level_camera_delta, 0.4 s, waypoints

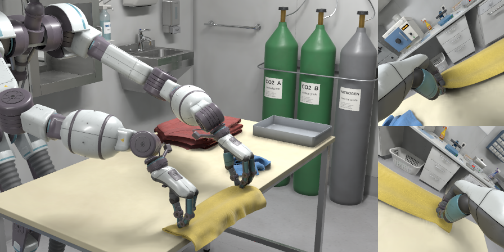R -18 738 1453, 3 100 -3, 79 -4 -61, 0, tips 19 53 152, 30 63 155, 6 61 154. L 180 735 1735, 10 99 -5, -83 12 54, 0, tips 21 -46 152, 29 -67 154, 6 -64 154. Base. Camera 764, 0 29 96, 100 0 0

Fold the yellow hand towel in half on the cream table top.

R500502499t504514494i500488495m500497498 L517497485496501495500t502485495i500508497m500505498 B500500500
